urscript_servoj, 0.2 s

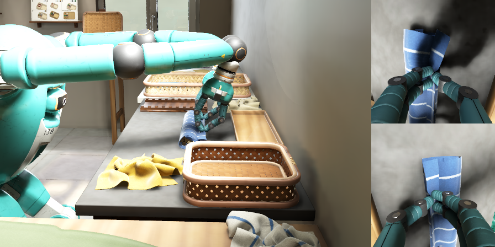R joints 123 29 -78 33 105 -109 -147, 613 -89 45, -34 0 -94, -94 0 34, 0, tips 0 -8 146, 12 5 147, -12 5 147. L joints 128 21 -97 22 -58 106 27, 613 59 40, -34 0 -94, 94 -1 -34, 0, tips 0 7 147, 12 -8 148, -12 -6 147. Torso joints 328. Base. Camera 609 -1269 391, -4 96 -27, 100 4 0
servoj([2.1530, 0.5072, -1.3605, 0.5768, 1.8257, -1.9012, -2.5667]) # right
rq_move(255) # right
set_thumb([0.000, -0.008, 0.146]) # right
set_index([0.012, 0.005, 0.147]) # right
set_middle([-0.012, 0.005, 0.147]) # right
servoj([2.2348, 0.3728, -1.7007, 0.3822, -1.0120, 1.8496, 0.4769]) # left
rq_move(255) # left
set_thumb([0.000, 0.007, 0.147]) # left
set_index([0.012, -0.008, 0.148]) # left
set_middle([-0.012, -0.006, 0.147]) # left
set_torso([0.328])
set_base([0.000, 0.000, 0.0000])

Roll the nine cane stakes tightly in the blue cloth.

servoj([2.1460, 0.5014, -1.3606, 0.5681, 1.8193, -1.8946, -2.5735]) # right
set_thumb([0.000, 0.012, 0.136]) # right
set_index([0.012, -0.009, 0.139]) # right
set_middle([-0.012, -0.009, 0.139]) # right
servoj([2.2275, 0.3600, -1.7034, 0.3595, -1.0167, 1.8492, 0.4652]) # left
rq_move(254) # left
set_thumb([0.000, -0.015, 0.135]) # left
set_index([0.012, 0.008, 0.140]) # left
set_middle([-0.012, 0.009, 0.140]) # left
